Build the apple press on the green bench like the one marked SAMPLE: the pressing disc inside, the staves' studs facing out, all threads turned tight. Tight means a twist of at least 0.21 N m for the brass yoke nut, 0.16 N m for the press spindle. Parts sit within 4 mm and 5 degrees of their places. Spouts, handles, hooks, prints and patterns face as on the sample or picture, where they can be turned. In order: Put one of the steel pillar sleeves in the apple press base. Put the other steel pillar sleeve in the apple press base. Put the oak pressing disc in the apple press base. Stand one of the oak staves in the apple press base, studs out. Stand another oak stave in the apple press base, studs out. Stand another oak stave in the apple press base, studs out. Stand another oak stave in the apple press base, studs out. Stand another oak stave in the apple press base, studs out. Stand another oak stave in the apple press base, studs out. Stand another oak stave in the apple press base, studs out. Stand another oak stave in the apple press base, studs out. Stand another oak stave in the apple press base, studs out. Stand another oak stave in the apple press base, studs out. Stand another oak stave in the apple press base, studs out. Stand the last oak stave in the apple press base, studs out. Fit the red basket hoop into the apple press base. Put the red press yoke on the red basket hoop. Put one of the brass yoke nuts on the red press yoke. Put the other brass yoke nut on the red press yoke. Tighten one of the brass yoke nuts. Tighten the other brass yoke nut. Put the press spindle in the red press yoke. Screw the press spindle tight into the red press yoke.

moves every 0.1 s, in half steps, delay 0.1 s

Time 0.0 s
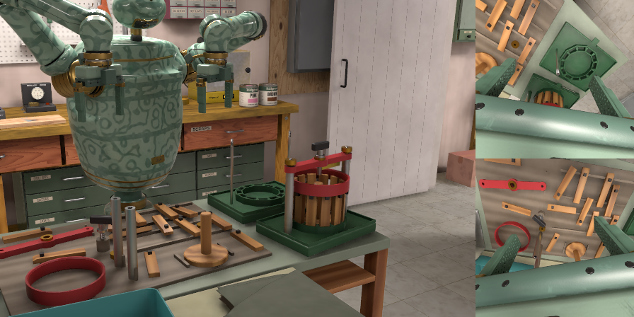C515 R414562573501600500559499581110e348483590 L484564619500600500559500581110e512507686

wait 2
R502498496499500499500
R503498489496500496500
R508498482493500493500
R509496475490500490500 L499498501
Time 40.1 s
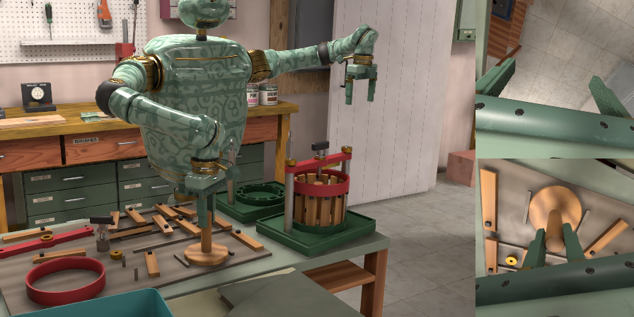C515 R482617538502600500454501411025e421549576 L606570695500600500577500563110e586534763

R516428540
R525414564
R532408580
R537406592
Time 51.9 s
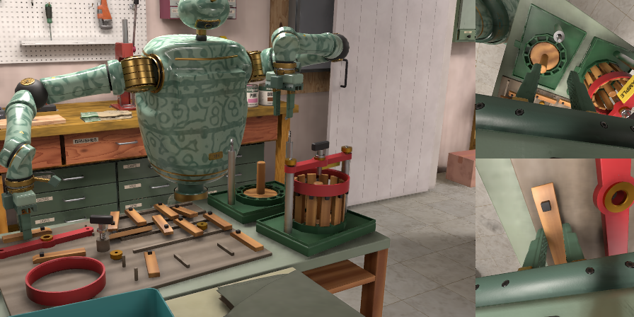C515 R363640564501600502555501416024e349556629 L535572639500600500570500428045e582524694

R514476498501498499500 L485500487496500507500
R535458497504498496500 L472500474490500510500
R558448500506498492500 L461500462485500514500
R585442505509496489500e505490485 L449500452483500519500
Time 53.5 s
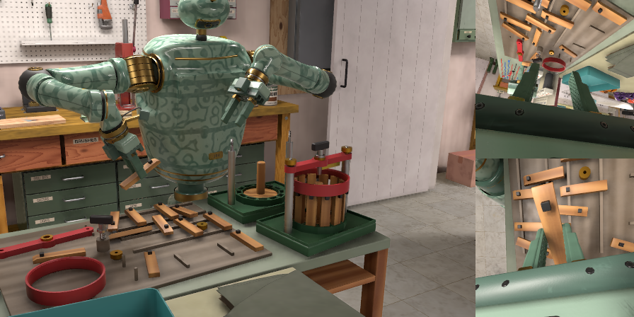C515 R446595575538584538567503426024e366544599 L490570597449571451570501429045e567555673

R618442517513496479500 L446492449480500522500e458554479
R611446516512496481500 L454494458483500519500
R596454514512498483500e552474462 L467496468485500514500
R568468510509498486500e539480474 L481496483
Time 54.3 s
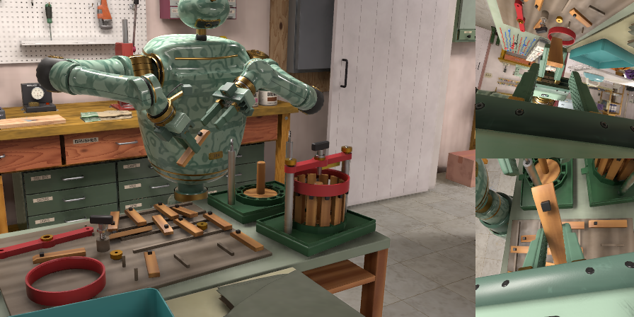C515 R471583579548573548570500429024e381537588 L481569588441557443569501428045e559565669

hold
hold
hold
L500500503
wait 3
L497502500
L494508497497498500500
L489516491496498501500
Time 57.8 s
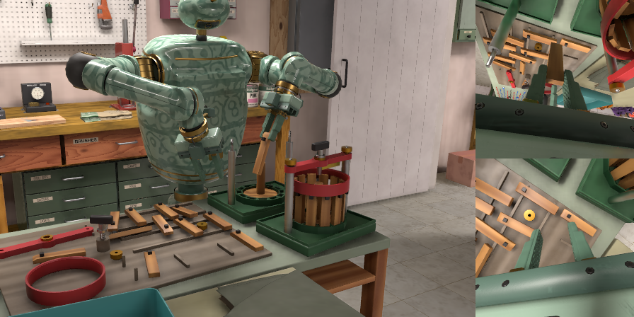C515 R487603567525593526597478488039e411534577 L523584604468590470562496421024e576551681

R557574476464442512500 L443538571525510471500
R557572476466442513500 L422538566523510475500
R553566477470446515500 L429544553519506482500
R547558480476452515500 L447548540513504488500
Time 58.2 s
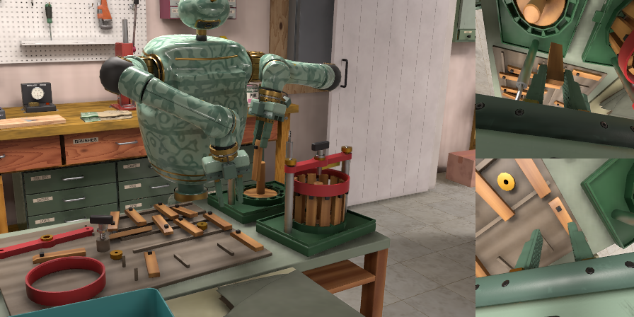C515 R499619562509599510594489533039e433538577 L512593617484598487556498417024e570545675

R534540487484468512500 L470544523507502493500e482522484
R521524493490480507500 L487534510
R509510497494490503500 L496520504
R501502499 L499506501
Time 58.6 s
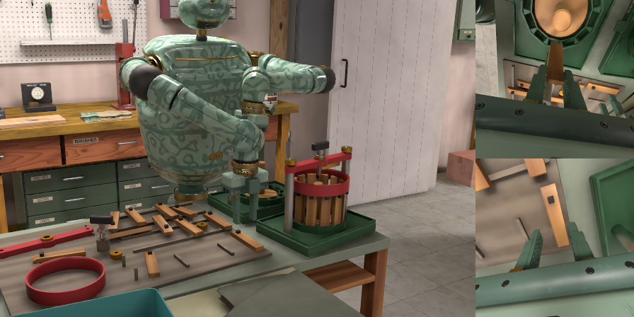C515 R506627560500600501585499553039e443541579 L506601621489599492555500417024e568549673

hold
hold
R500498500
hold
R500502500 L499500501
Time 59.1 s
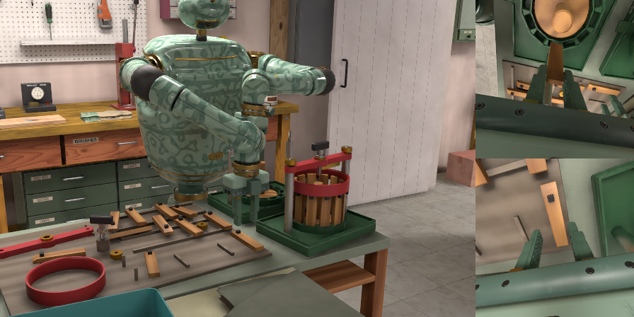C515 R506627559500600500585500553039e443541579 L506601621489599492555500417024e568549673

R500510500 L497502503
R503520500501500501500 L494506503500502500500
R504530499 L494510503
R504536499501500501500 L494512503
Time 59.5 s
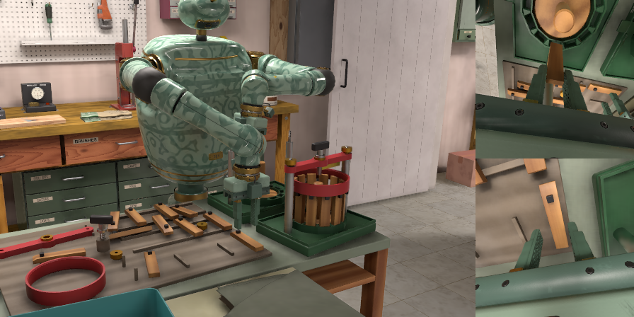C515 R506632559500600501585500553039e445544579 L505603621489599492555500416024e567550672

R503542500501500501500 L494512503
R501538499 L496514501
R500530500 L499518501
R499518501 L500520500
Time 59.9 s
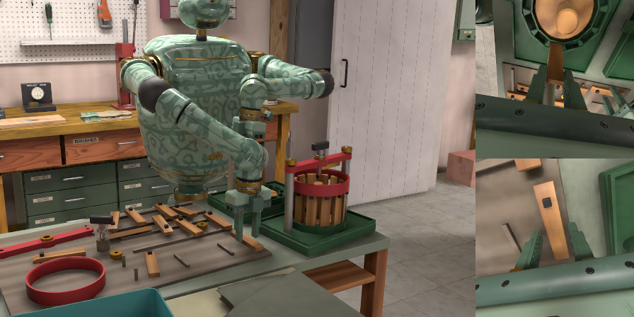C515 R507639559499600502585500553039e448549580 L505606622488599492555500416024e567553672

R499510501 L500522500
R500504500500500500461 L499520501
L499514501
L500506500
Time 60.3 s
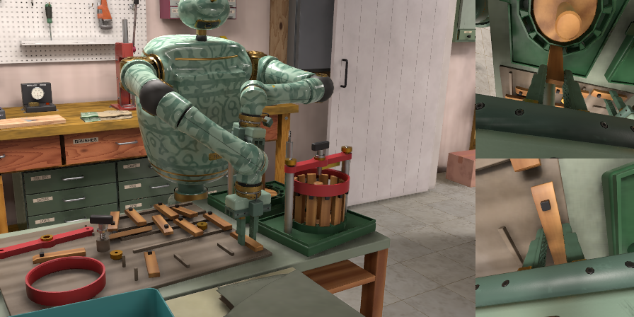C515 R507640559499600502585500553024e448550581 L505610622488599492555499416024e567556673

hold
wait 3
L500504500500500500513
hold
hold
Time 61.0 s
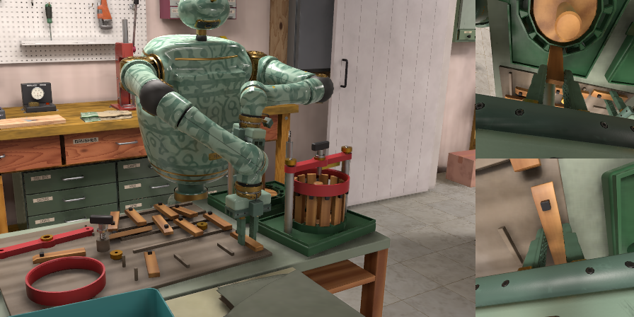C515 R507640559499600502585500553024e448550581 L505611621488599492555500416037e567556673

L499498501
R497492500 L499490501
R496478498 L499476501499500501500
R492452497501506499500 L499452499494498506500
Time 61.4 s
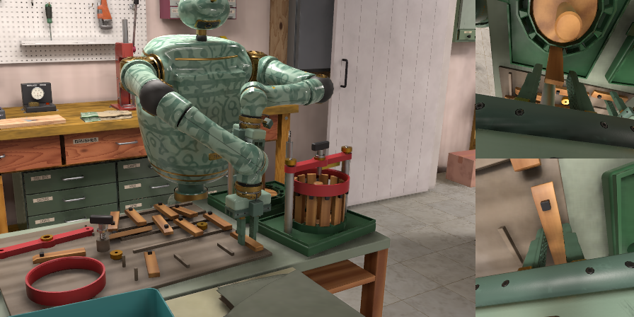C515 R507639559499600502585500553024e447549580 L505610621488599492555500416037e567555673

R482426501506514494500 L497424497488496511500
R466408510512530489500 L493402493483494519500
R447396523523550484500 L486386485475490529500
R433394536534570481500e366452489 L474390470472488535500e522498523
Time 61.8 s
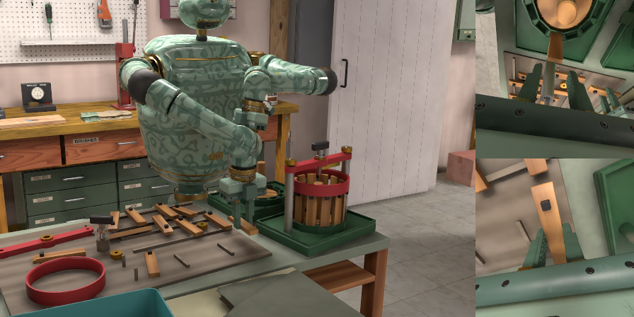C515 R500621560507599509594490534024e432539577 L503590620476595479559497419037e572548677

R424394548544584480500 L460406449469488537500
R418396556556590483500 L443432425469490540508
R415398556563588488500 L428454403468490542500
R418400553565582493500 L421468396469490540500
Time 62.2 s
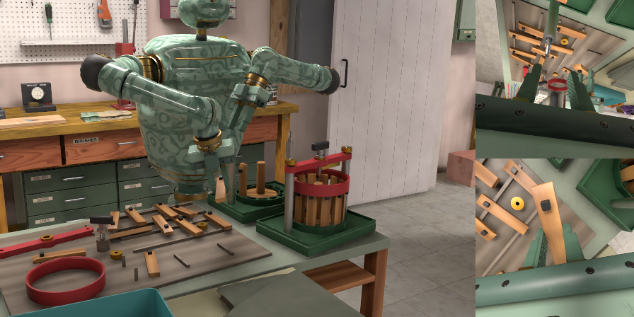C515 R486602569528592528595478477024e400535579 L495575608457581460565497424045e569554675

R428410549564568497500 L428476403474490536500
R444428540552552500500 L441482423478492529500
R462450527538534502500 L460488447484494521500
R478472515524518502500 L480494470490498512500
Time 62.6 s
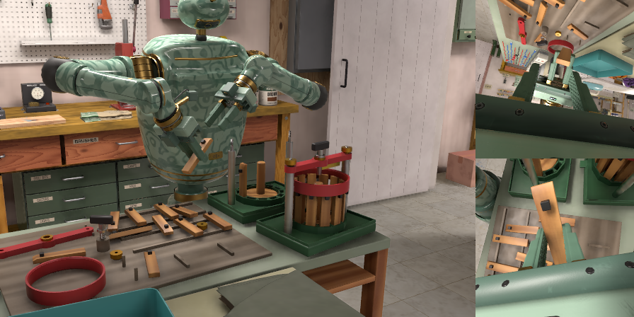C515 R472585578547576545574495433024e382538587 L481571590443561445569500428045e559564669

R493488507 L493498487
R499496501503502500500
hold
hold
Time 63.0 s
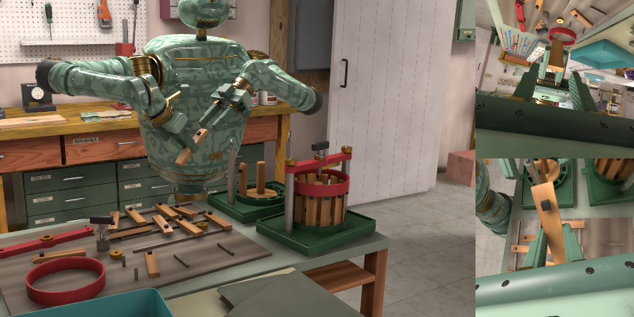C515 R470583579549573548570500429024e380538588 L479570588441557444569501428045e558565668

L496504498500498500500
L493508496499498501500
L489514491497498503500
L488518487
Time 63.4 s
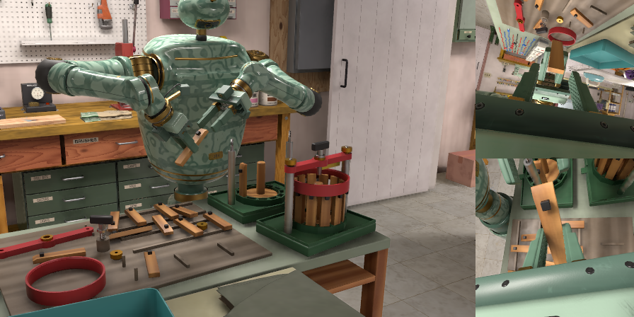C515 R470583579549573548570500429024e380538588 L478572586441556442570501429045e556567668

L486518485497498500500
L486516488
L489512491
R500498503 L493508496499500501460
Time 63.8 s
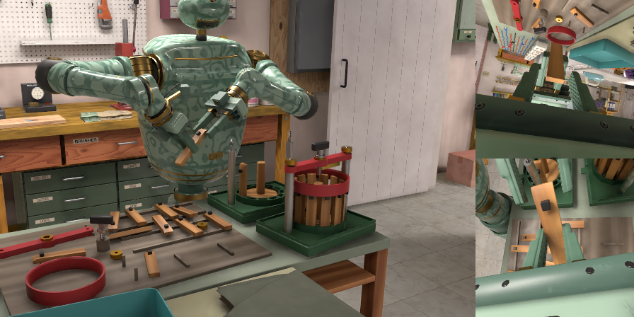C515 R470583579549573548570500429024e380538588 L475576583441556441571500429044e553569667

L497502500499500501460
L499500501500500500469
hold
R500500500500502500518
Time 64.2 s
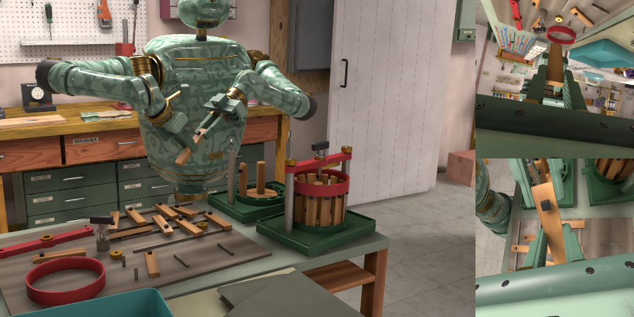C515 R470583579549573548570500429024e380538588 L475576583441555441571500429024e553570667

hold
R499500501500500500500
hold
R500498500 L501498501
R496492496 L510498505496506493500
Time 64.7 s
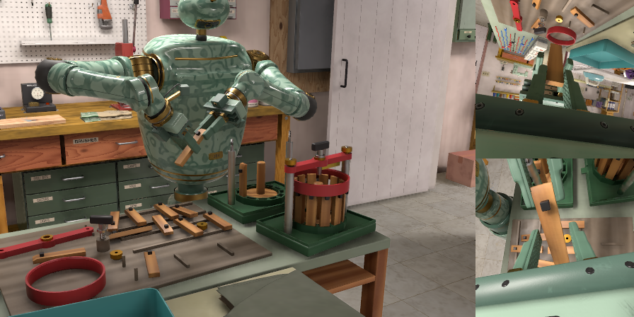C515 R470583579549573548570500429042e380538588 L475576583441555441571500429024e553570667

R492486491 L522498509491514481500
R483484483501506504500 L542496515485526464500
R478486471503512511497 L560496523479538449500e534464509
R476500460507524521500 L577494529475554436500e538458514
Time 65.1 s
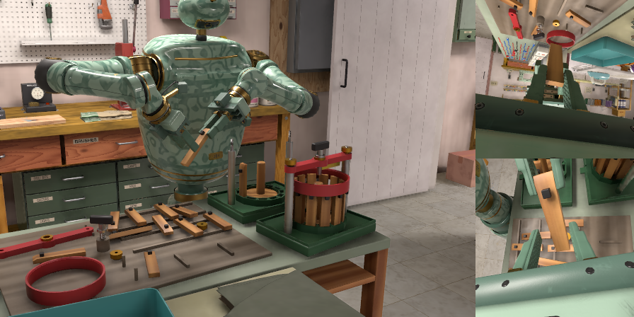C515 R467580575548574547567503426039e380537589 L483575586445563445555477419024e558565669

R479518454508532531500 L588496532474564429500
R480538450509542538500 L592502534475572427500
R482548449510550543500 L594512535478576430500
R482554449509554541500e524492485 L591522535481582433500
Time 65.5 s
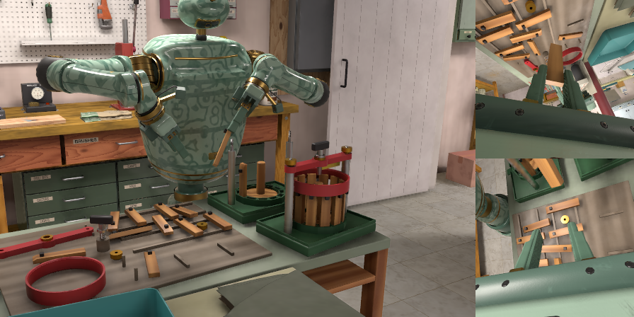C515 R463585566542581541545520413039e383536587 L499576592455577455501450413024e566556672

R483554447507554540500e524488488 L588530538483584436500
R482552446505556537500 L587538539489586439500
R482552446502558537500 L587540539493590443500
R483552447500558535500 L578538545497592448500
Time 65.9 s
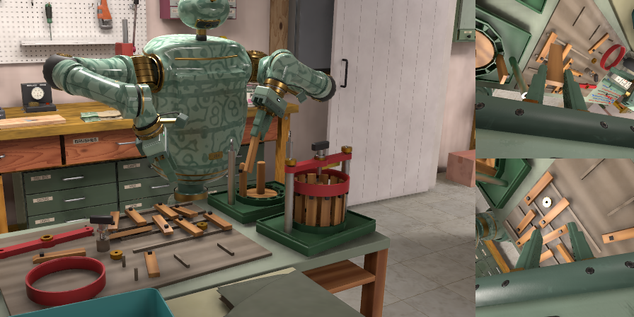C515 R460597555532590531500533406039e389535584 L517582600470590469432457440024e570555676

R483552447501558533500 L565534554500594450500
R482552449499560531500 L546528569504596455500
R482550449495562530500 L530522581508598459500
R483550447494562528500 L517518591515598464500
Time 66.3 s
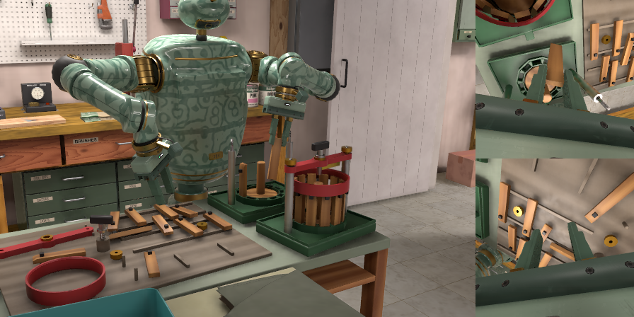C515 R456608544521596521454528416039e396536581 L530589612487598484401487499024e574555680

R483550447491562525500 L510518598518598467500
R483550447489562524500 L505522595522592474500
R482550449488562522500 L503528588523586478500
R484544451488556519500 L502538569522570485500e503518509
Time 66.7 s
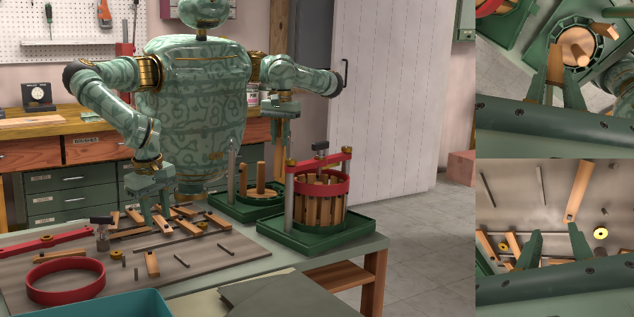C515 R453619532509599509418512445039e404540578 L532593631504600500422503562024e577553684

R486538459488548514500 L501546551516550491500e500532508
R491528470490536510500 L501544530510526496500e497534506
R493518481493524507500 L500534514506510497500e496528504
L498518504501502499500
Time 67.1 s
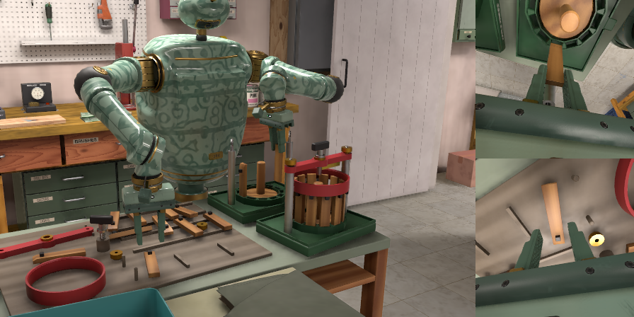C515 R450626524500600500403500474039e410543577 L532602640511599508445500583024e577560685

R499500499
hold
hold
hold
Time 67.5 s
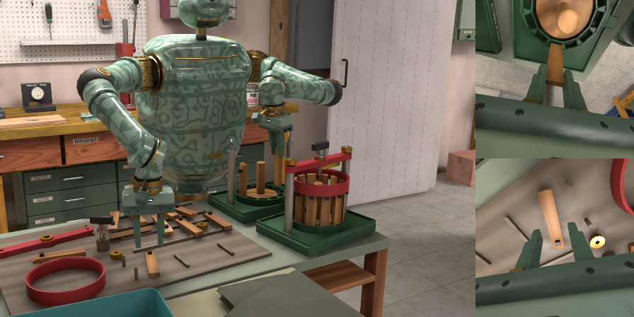C515 R450627524500600500403500475039e410543577 L532603640512599508445500583024e577561686

hold
R500506503 L500500500
R503514503 L500502500
R504526504503500500500 L500504500
R504534504 L500506500
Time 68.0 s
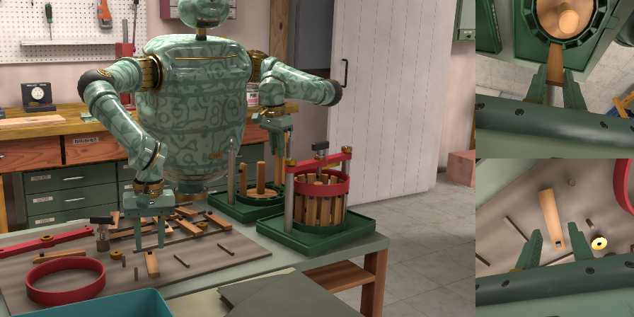C515 R451631524500600501403500475039e411545577 L532604640512599508445500583024e577561686

R503540506503500500500 L500508500
R501538504 L500510500
R503532503 L500514500
R501524501 L500518500
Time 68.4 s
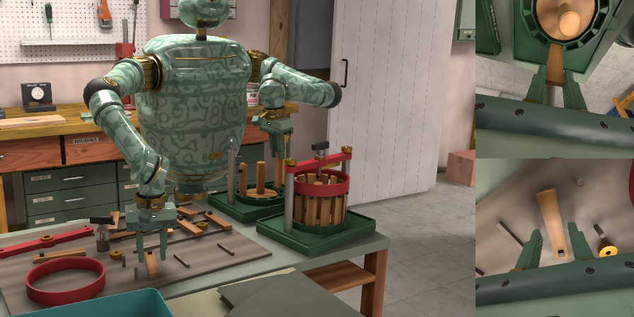C515 R451638525500600502403500475039e414550577 L532606639512599508445500583024e576563686

R499516501 L499520501
R499506501500500500461 L499520501
R499502501 L499514501
L500510500
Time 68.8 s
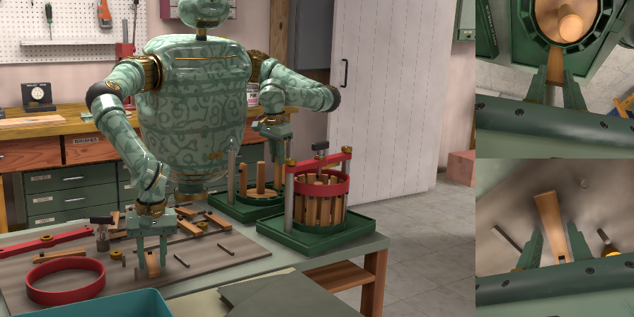C515 R451640525500600502403500475024e415551577 L532610640512599508445500583024e576567687

L500504500
hold
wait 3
L501502501500500500513
hold
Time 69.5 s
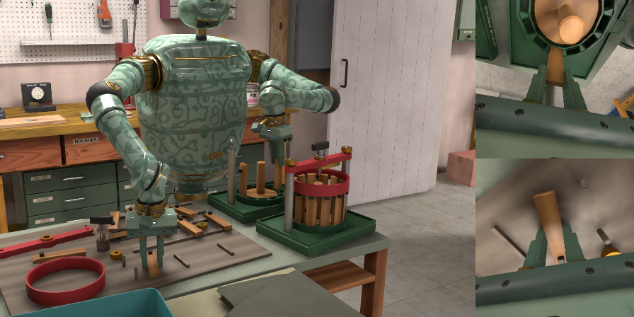C515 R451640525500600502403500475024e415551577 L532611639512599508445500583024e576567687

hold
L499498501
R501494501 L499492501
R503488506 L499480501500498500500
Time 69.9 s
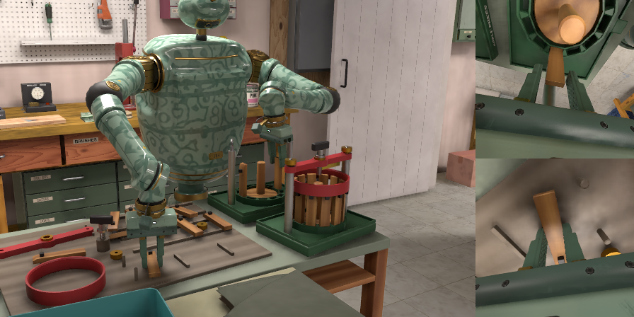C515 R451640525500600502403500475024e415551577 L532611640512599508445500583037e576567687

R505476511500502500500 L500464500497486500500
R509462519503506497500 L499448499493468501500
R513450529506512494500 L497438500487446504500
R517444541510518490500 L496436498483426508500
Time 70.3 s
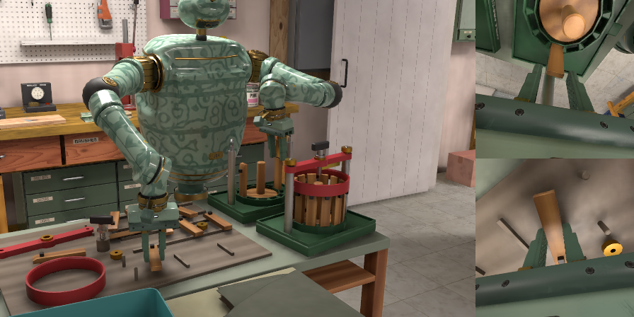C515 R453634528501600503402502478024e411546577 L532603639510599506432503573037e578557686

R517442550513526488500 L494440494483412511500e519448515
R520442556517530486500 L490444490484402512500e515454513
R520444559520534486500 L481454483484398515495
R520446559522534488500 L471466475487400518500
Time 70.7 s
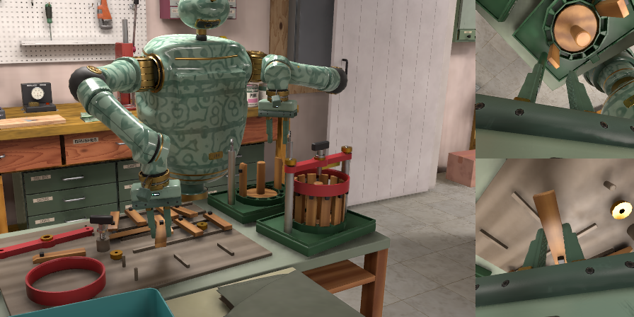C515 R457621540512598513401512500024e401541579 L530590637500600495400500508037e581547689

R520444559523534486500 L463474466490400521500
R521444560524532488500 L459478459492400524500
R518446560526532489500 L456482456495400527500
R520444559527532491500 L454484458496400528500
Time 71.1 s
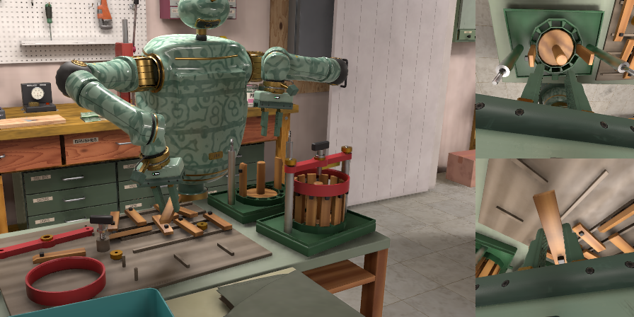C515 R461610552524594524405518526024e393539582 L521585629490598486421483441032e580541686

R520444559527532491500 L454484458499400531500
R520442559526530492500 L456482459502404534500e486490483
R520442559528530492500 L454482458503404535500
R521442560530530494500 L454482458506404538500
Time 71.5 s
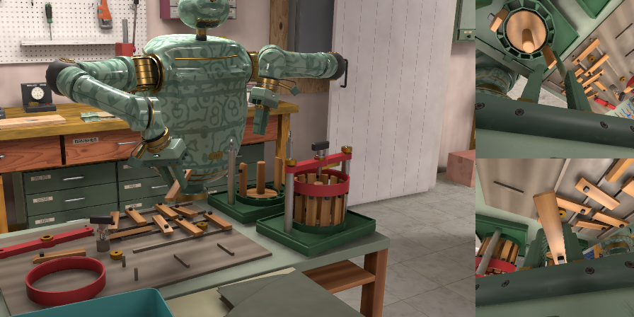C515 R465599562535588534413516547024e386538585 L513582621482596477475473407032e576538682

R520444559531528495500 L454484458509406541500
R518446557530526497500 L457482458510408543500
R516450549527522496500 L457482458513408546500
R513460540523518498500 L456482459516410549500
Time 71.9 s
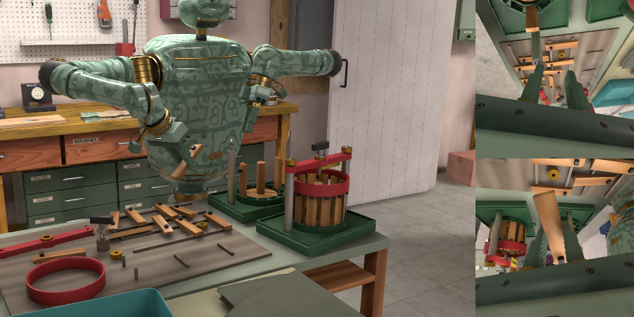C515 R469588574545578543425507566024e381538587 L504579612473590467546482413032e572535678

R509470527517512498500 L454482458518410551500
R505484517510506499500 L454482458520412553500
R501492507 L454480458521414554500
L456480459524418557500
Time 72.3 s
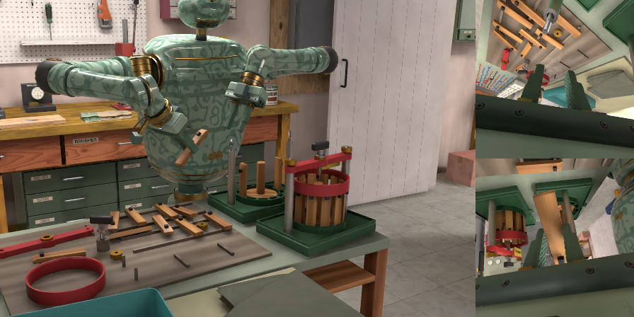C515 R470583579549573548430500571024e380538588 L495575603464584458589518458032e568532674

L456480459524420560500
L457482458528420562500
R500500500500502500500 L460482461528428559500
L461484465525438556500
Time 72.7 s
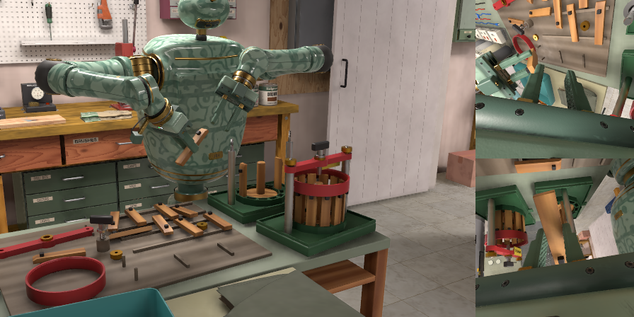C515 R470583579549573548430500571024e380538588 L485571594456575450580558517032e563531669

L470488474520452544500
L481492483515468530500
L492494491508482517500
L496496498
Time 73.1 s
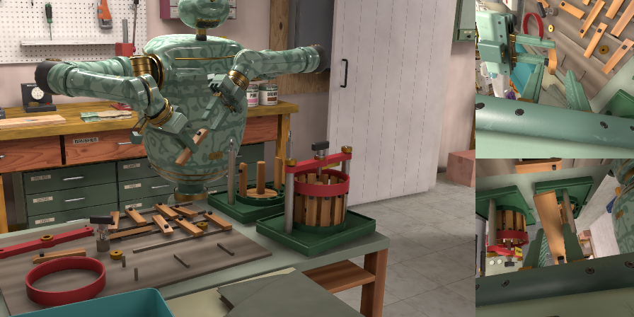C515 R470583579549573547431500572024e380539588 L480569589452569446551572546032e560532667

hold
hold
hold
L497504497499500501491
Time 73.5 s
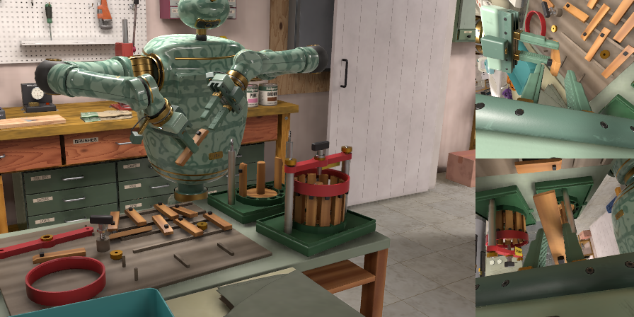C515 R470583579549573547431500572024e380539588 L480569588452568445549573547028e560532667

L494508494
L490516490497500503500
L486520485
L485522484497500503500
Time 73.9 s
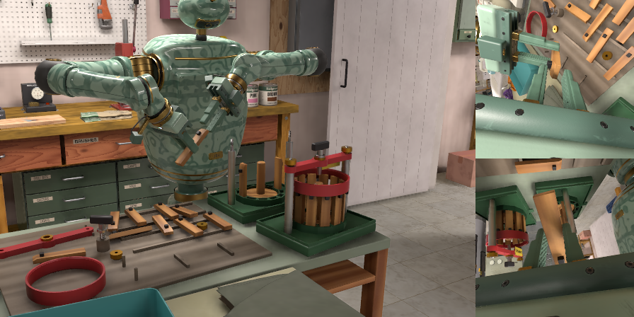C515 R470583579549573547431500572024e380539588 L477573586450567444548575546023e558535666

L485518484
L489514488
L492508494500500500477
L496504498
